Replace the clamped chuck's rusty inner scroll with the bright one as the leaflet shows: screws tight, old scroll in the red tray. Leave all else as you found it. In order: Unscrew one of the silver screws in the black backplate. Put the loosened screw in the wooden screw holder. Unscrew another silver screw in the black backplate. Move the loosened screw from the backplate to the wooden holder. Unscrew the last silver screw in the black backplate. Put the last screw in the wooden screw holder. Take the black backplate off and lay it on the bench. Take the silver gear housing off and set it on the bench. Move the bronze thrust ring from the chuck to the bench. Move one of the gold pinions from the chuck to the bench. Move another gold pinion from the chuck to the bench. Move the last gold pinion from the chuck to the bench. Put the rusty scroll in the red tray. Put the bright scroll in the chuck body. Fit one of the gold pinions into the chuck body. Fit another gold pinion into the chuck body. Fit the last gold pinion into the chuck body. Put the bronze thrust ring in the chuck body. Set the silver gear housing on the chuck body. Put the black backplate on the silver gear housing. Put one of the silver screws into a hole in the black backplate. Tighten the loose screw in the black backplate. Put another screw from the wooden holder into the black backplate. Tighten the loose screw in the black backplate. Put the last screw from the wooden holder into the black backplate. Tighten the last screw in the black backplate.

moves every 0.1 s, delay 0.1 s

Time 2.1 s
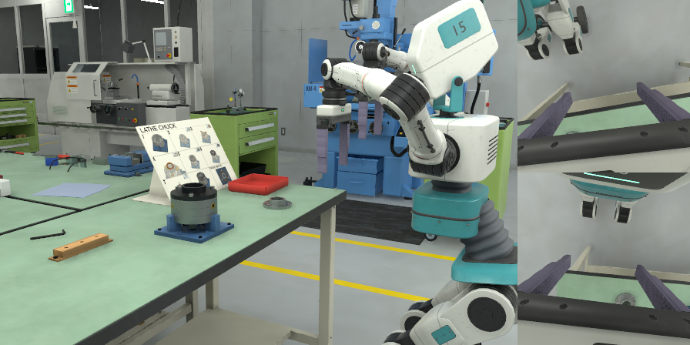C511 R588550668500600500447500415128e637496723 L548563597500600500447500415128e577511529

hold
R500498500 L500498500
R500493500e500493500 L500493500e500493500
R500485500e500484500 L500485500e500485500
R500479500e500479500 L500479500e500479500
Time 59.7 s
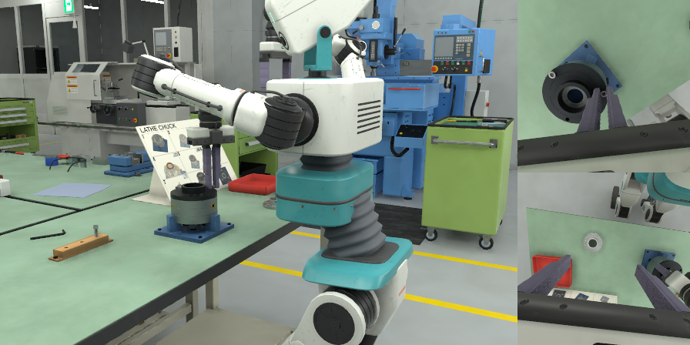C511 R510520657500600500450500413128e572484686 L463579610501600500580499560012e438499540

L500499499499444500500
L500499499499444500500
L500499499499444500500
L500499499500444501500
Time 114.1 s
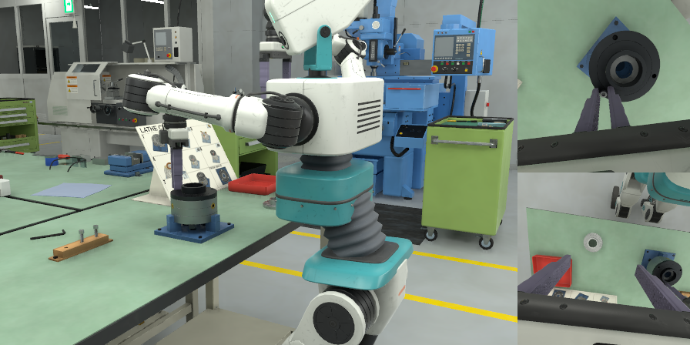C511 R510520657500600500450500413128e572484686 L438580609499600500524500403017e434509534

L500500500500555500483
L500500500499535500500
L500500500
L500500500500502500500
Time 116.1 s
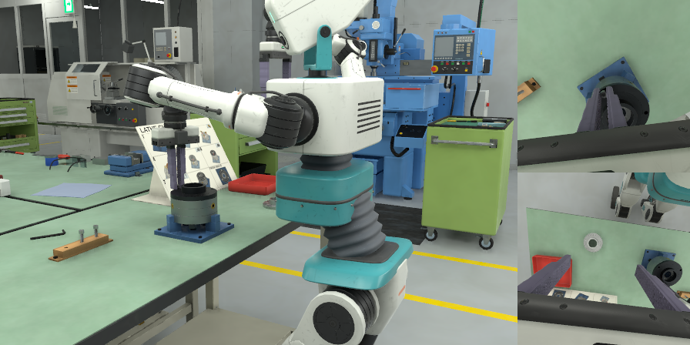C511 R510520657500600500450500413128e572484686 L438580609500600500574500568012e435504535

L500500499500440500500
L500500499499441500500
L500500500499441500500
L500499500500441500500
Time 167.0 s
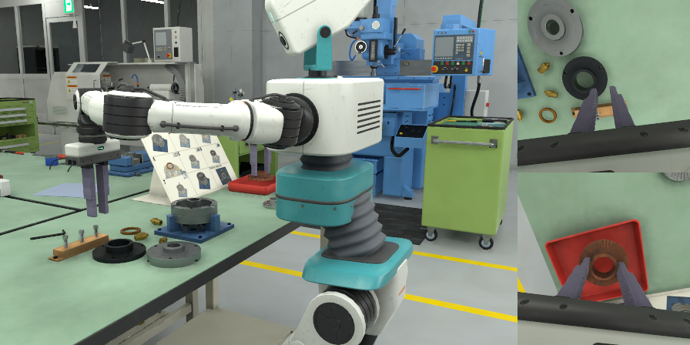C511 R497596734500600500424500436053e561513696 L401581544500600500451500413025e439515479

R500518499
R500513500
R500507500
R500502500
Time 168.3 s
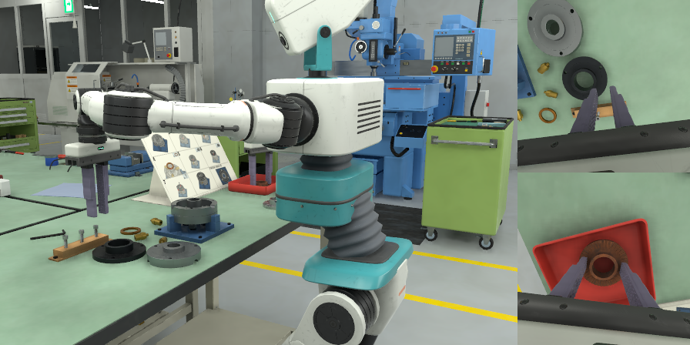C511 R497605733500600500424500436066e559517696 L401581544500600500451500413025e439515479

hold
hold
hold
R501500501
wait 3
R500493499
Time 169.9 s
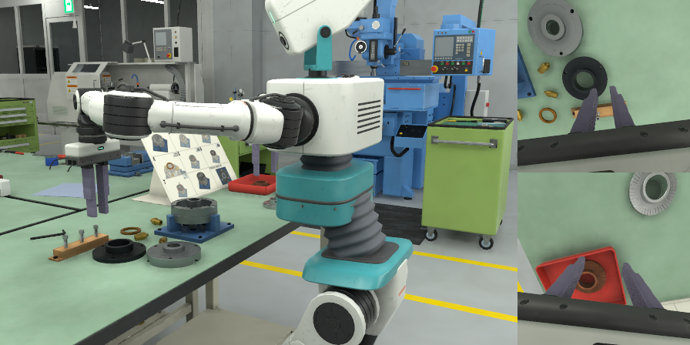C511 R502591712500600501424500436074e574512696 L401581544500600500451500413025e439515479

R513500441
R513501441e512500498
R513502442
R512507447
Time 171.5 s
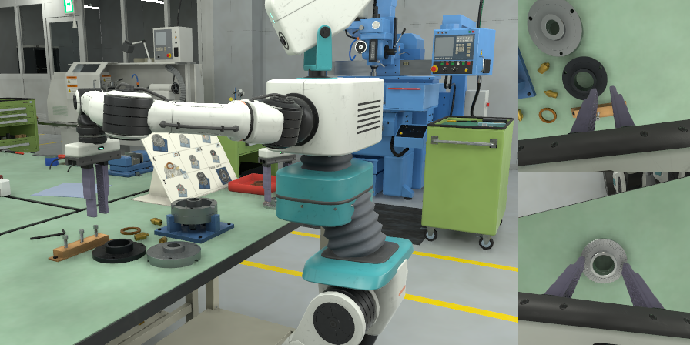C511 R512605671500600500423500436074e580516695 L401581544500600500451500413025e439515479

hold
hold
R500500500500500500460
R500500500500500500460
R500500500500500500460
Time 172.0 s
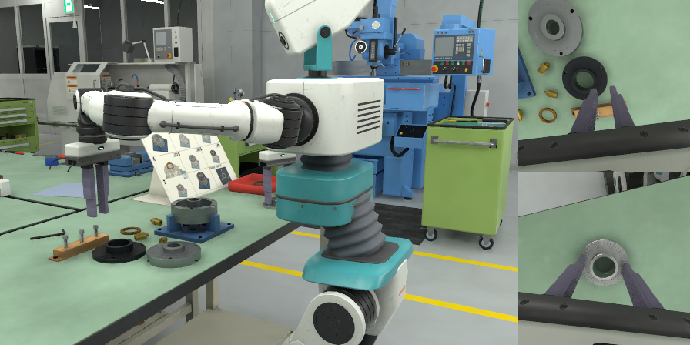C511 R512606671500600500423500436074e580517696 L401581544500600500451500413025e439515479

hold
R500500500500500500460
R500500500500500500490
R500500500500500500490
R500500500500500500490
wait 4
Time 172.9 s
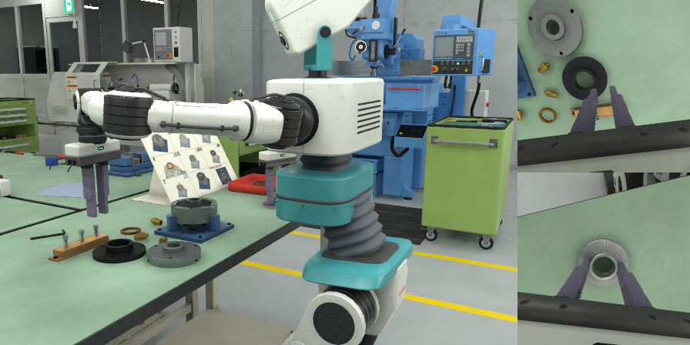C511 R512606671500600500424500436053e580517696 L401581544500600500451500413025e439515479

R500492500
R500481500
R499465500
R498452498
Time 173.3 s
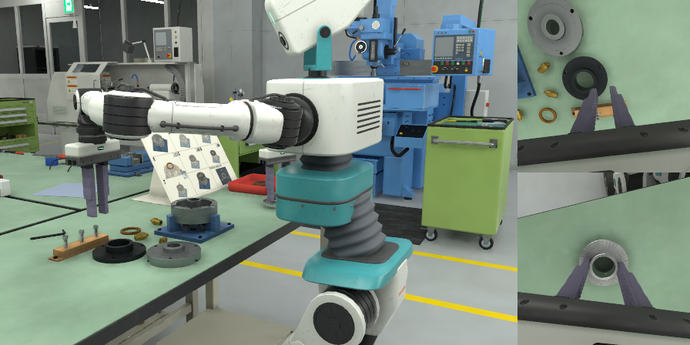C511 R512603671500600500424500436053e581516695 L401581544500600500451500413025e439515479

R492446491
R484447482
R472464469
R461482458
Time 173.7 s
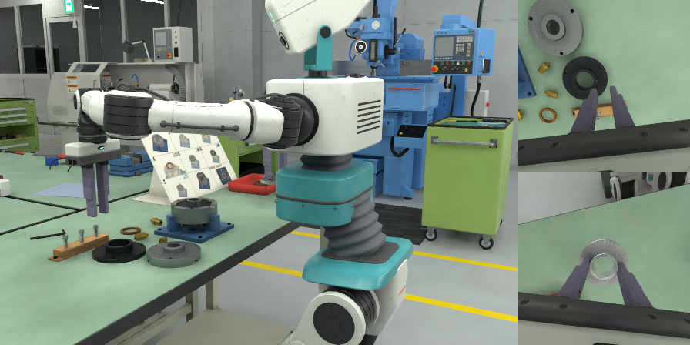C511 R507579666500600500423500436053e573508695 L401580544500600500451500413025e439515479

R457494452e434476492
R456497451e435479486
R456498451e437484480
R456499451e439489475
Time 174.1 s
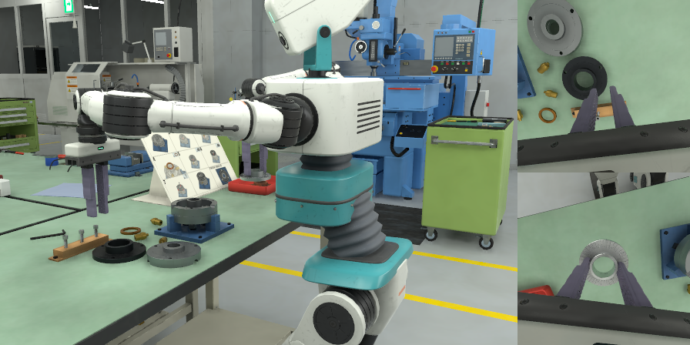C511 R491577648501600501424501436053e551500692 L401581544500600500451500413025e439515479

R456499452e442492470
R456498451e446495466
R456498451e449499462
R456498452e454501459
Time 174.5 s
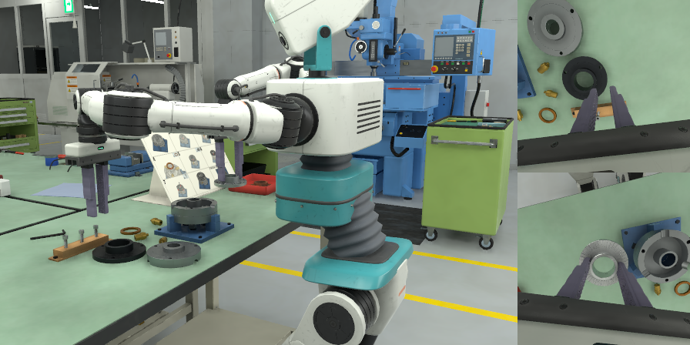C511 R472577627501600500423501436053e524497678 L401581544500600500451500413025e439515479

R458498454e459502457
R462499458e466504459
R472505470e477507470
R483511483e487508483
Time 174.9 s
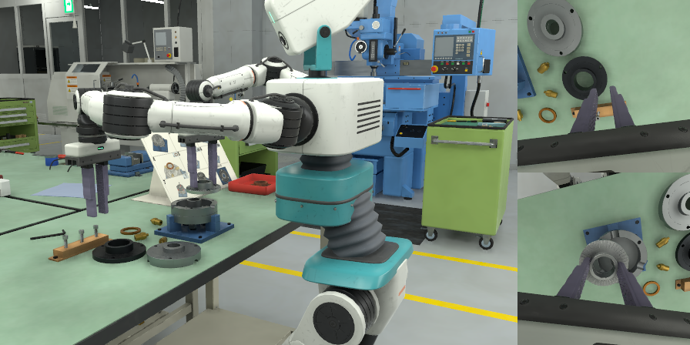C511 R453578605501600500424501436053e504499657 L401581544500600500451500413025e439515479

R492507494e495505494
R497501499e499501499
Re501499501
hold
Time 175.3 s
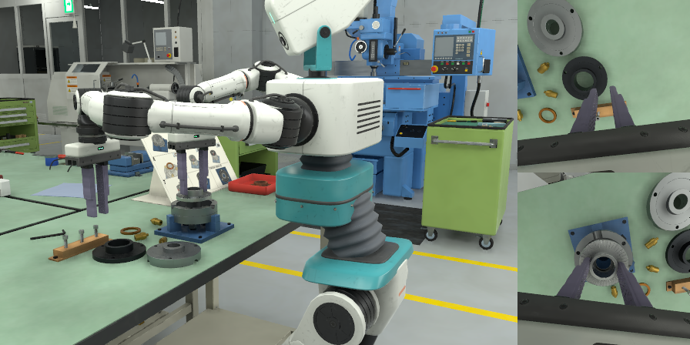C511 R450581602500600500424500436053e502501655 L401581544500600500451500413025e439515479

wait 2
R500499501
R501500501
R501503500
R500505500
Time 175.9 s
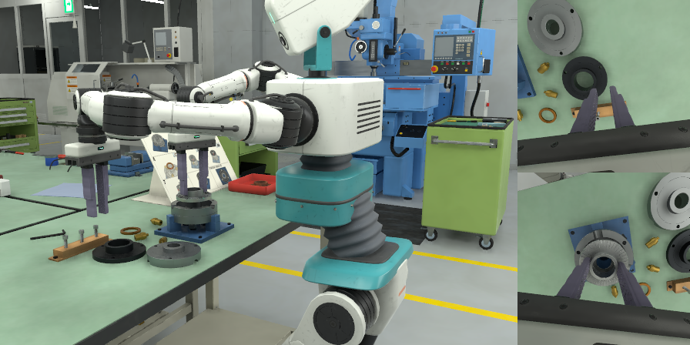C511 R450582602500600500423500436053e502501655 L401581544500600500451500413025e439515479

R500509500
R500512500
R500513500
R500511500
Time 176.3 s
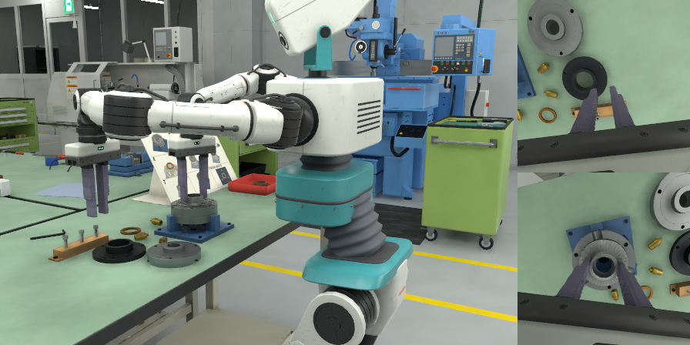C511 R450587602500600500423500436053e502503655 L401581544500600500451500413025e439515479

R500508500
R500505500
hold
R500499501
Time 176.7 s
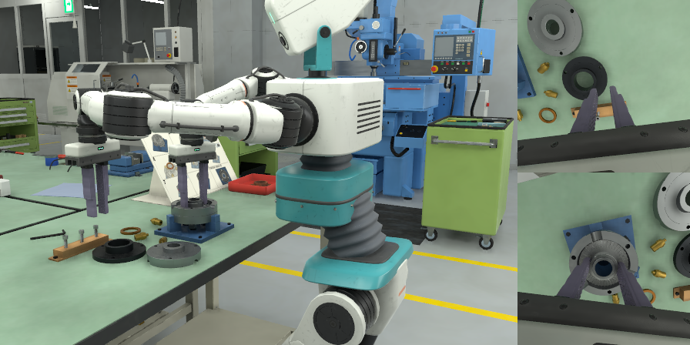C511 R450590602500600500424500436053e501505655 L401581544500600500451500413025e439515479

hold
hold
R500501500500500500511
hold
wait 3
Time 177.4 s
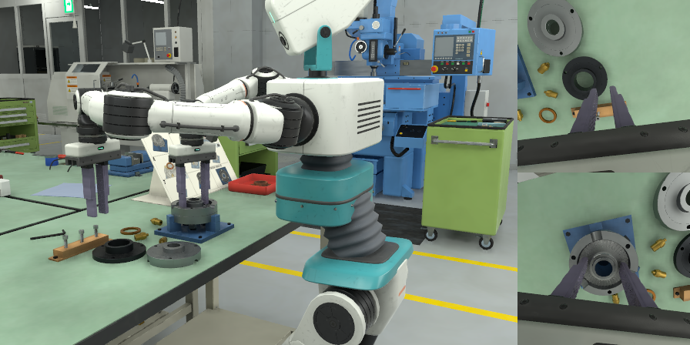C511 R450591602500600500423500436064e501506655 L401581544500600500451500413025e439515479

R501500500
R501493500 L501500504
R500481500 L503500510500500501500
R500475500 L506500520e495494512
R500477500 L509499531501500501500
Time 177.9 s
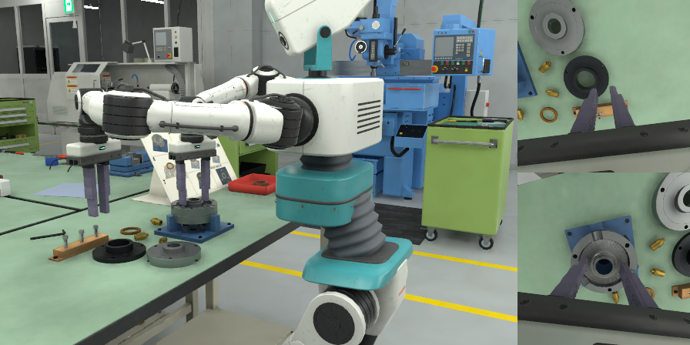C511 R450587602500600500424500436064e501504655 L401581546500600500451500413025e439515480

R503481507 L512499540
R510482518 L515500548501500502500
R518484531e523487527 L516500554501500503505
R525488544e532490537 L517500556501500502500
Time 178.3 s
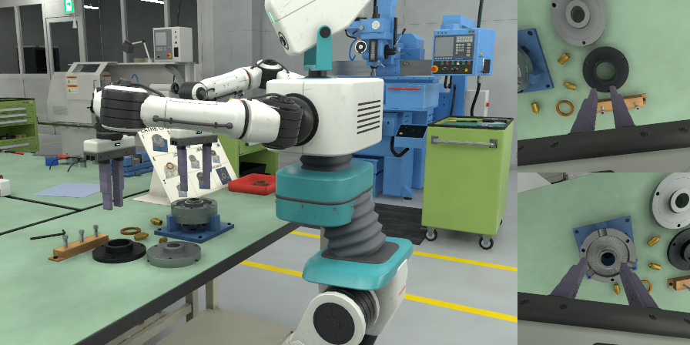C511 R452578606500600500423500436064e505499659 L406581562498600501451500413025e434513491

R529492551e538494540 L517500556501500502500
R530494553 L517500556502500502500
R530493552 L517499555502500502500
R530493552 L517499555502500502500
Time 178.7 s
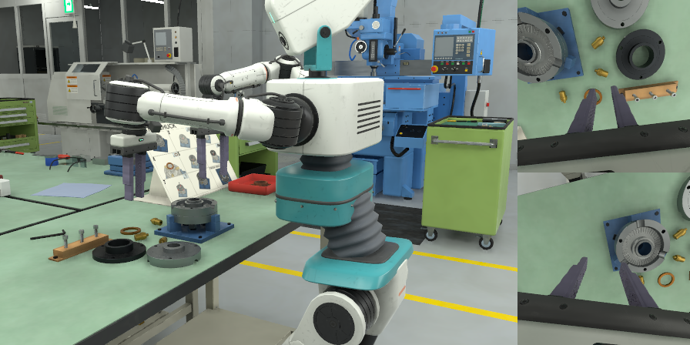C511 R464574626499600500424499436064e521496675 L414581587495600502451499413030e431512512

R530494553 L516505554502500502500
R530494553e548504523 L515514551502500502500e507504546
R529494551e546504518 L512526539502500502500
R527493548e543506514 L506538521502500502500
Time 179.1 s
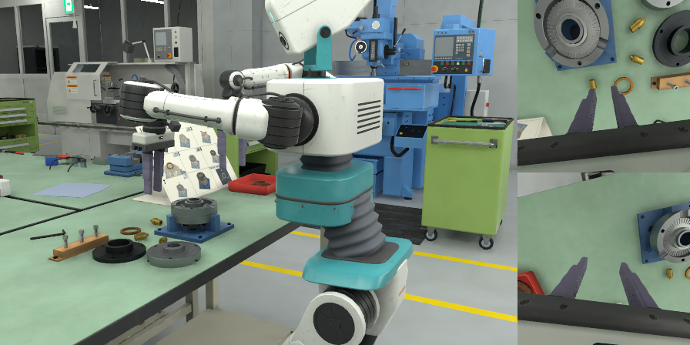C511 R477571650499600500423499436064e542498688 L421583611492600504451500413030e433513533

R523495540e535507510 L501541507501500502500
R518496531 L499535501
R512498520 L500522500
R504499509 L500509499
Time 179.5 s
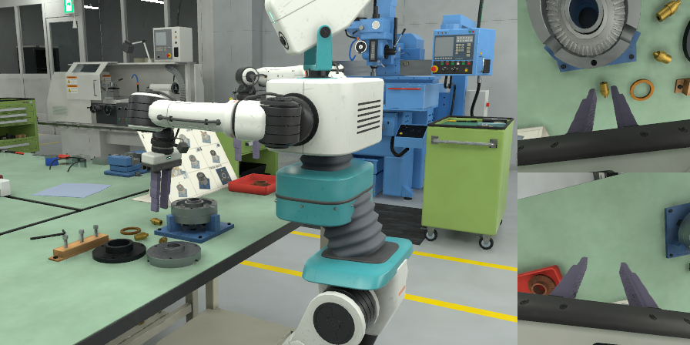C511 R487568667500600499424499436064e558501693 L422599616490599505452499413030e434520539

hold
hold
L500500500
L500505500
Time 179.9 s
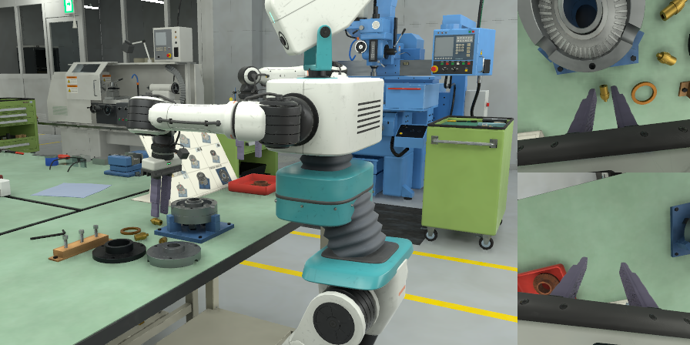C511 R488568670500600500424500436064e560502694 L422601616490599505451500413030e434521539

L499514500
L499516500
L499511500
L500505500
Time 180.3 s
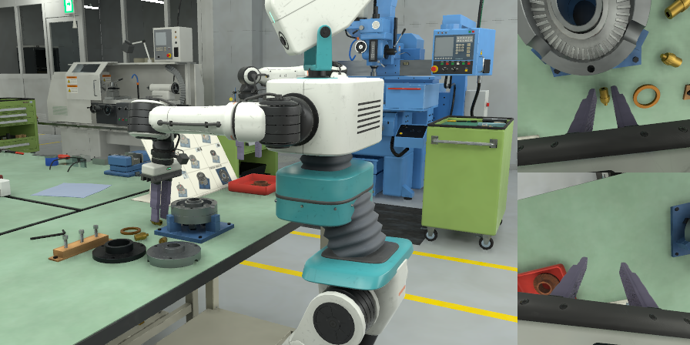C511 R488568670500600500423500436064e560502694 L422606616490599505451500413030e434523539

hold
L500500500
L500500500501499500470
hold
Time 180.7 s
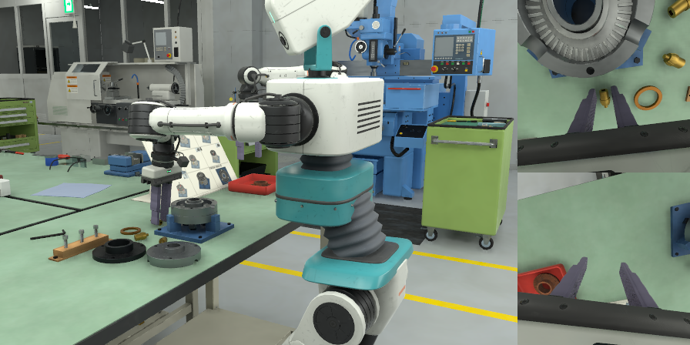C511 R488568670500600500424500436064e560502694 L422607616490599505451500413030e434524539

L500501500500500500500
hold
hold
hold
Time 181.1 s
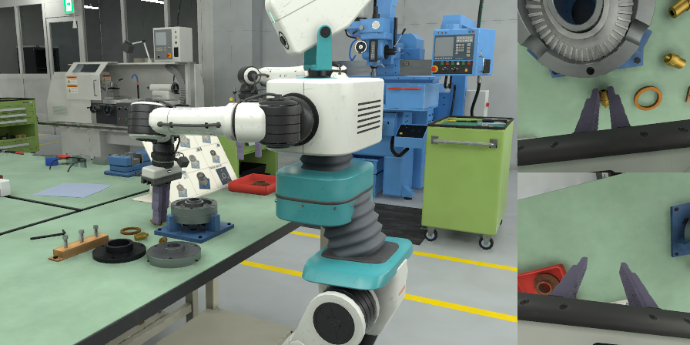C511 R488568670500600500424500436064e560502694 L422607616489599506452500412017e434524539

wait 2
L500492500
L500482500
L499468500
L501458499
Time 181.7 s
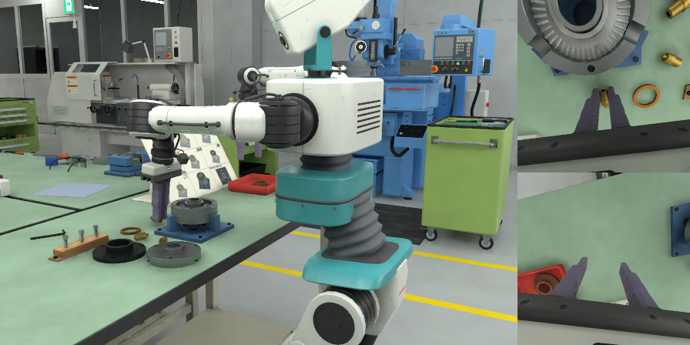C511 R488568670500600500424500436064e560502694 L422604616490599506452500412017e434522539

L509450496499500498500
L519450490498500497500
L535464482498500497500
L549483474498500497500
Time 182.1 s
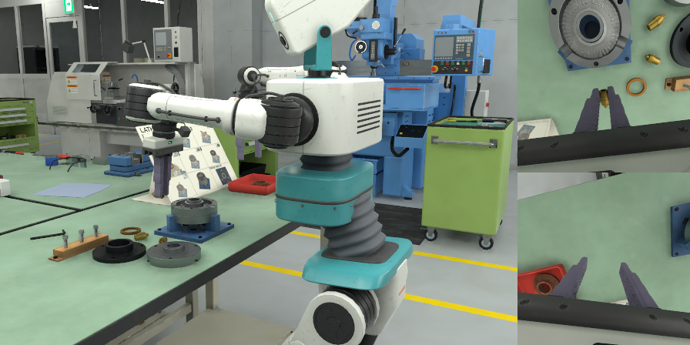C511 R488568670500600500423500436064e560502694 L426584614491600505452500412017e434512536

L556495470498500496500e498490483
L557499470497501496500
L554501472497501496500
L549503475498500496500
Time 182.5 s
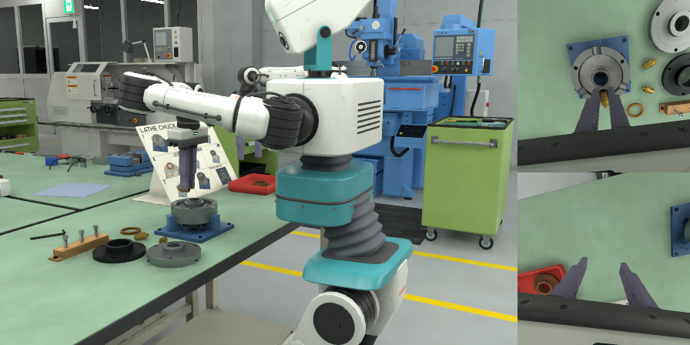C511 R488568669500600500424500436064e560502693 L449579602495600503451500413017e433507528

L533512483
L516519491499500497500
R500500500 L506515497499500498500
hold
